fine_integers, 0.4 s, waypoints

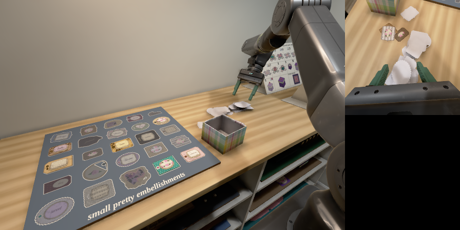R 591 -347 80, -12 54 -84, 93 35 8, 70. Base. Camera 84 320 403, 77 -41 -49, -48 -88 -1
59051,-34653,7982,-14917,-22061,-5424,7021,0,0,0

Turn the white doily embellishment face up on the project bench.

59080,-35702,6578,-14179,-22368,-5288,7021,5,38,2
